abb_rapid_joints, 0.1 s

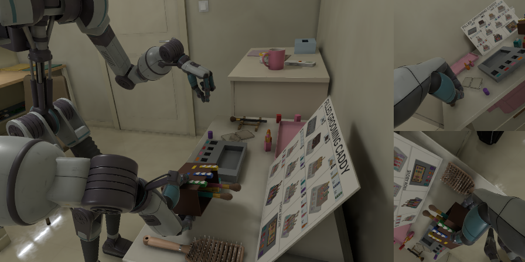R joints 43 60 -38 91 99 -65 96, 647 -318 101, 5 97 -25, 14 -26 -96, 64, tips 22 16 153, 30 100 155, 6 100 154. L joints 8 36 -4 136 22 -68 20, 533 249 153, 22 -4 -97, -96 17 -23, 0, tips 21 -48 153, 25 -65 155, 9 -54 86. Torso joints 517. Base. Camera 864 -794 528, -31 84 -44, 95 31 -7
T_ROB_R: MoveAbsJ [42.7,60.1,-38.3,91.2,99.4,-64.6,95.6], vmax, fine, tool0;
T_ROB_R: g_MoveTo 63.9;
T_ROB_R: Set_thumb [22.2,16.0,153.3];
T_ROB_R: Set_index [29.8,100.2,154.6];
T_ROB_R: Set_middle [5.9,100.4,154.4];
T_ROB_L: MoveAbsJ [7.8,35.5,-3.8,136.3,21.8,-68.3,19.5], vmax, fine, tool0;
T_ROB_L: g_MoveTo 0.0;
T_ROB_L: Set_thumb [21.3,-48.4,152.9];
T_ROB_L: Set_index [25.4,-65.2,155.0];
T_ROB_L: Set_middle [8.9,-54.3,85.6];
Set_torso [516.8];
Set_base [0.0,0.0,0.0];

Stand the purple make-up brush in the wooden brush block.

T_ROB_R: MoveAbsJ [42.4,59.7,-38.5,90.4,100.1,-65.2,96.0], vmax, fine, tool0;
T_ROB_R: g_MoveTo 49.1;
T_ROB_R: Set_thumb [25.6,53.0,145.3];
T_ROB_R: Set_index [29.0,75.8,150.4];
T_ROB_R: Set_middle [5.7,88.6,151.4];
T_ROB_L: MoveAbsJ [7.7,35.6,-3.8,136.3,21.8,-68.3,19.5], vmax, fine, tool0;
T_ROB_L: Set_thumb [21.8,-51.4,152.1];
T_ROB_L: Set_index [25.8,-62.5,154.2];
T_ROB_L: Set_middle [8.9,-54.3,85.5];
Set_base [0.1,0.2,0.0];
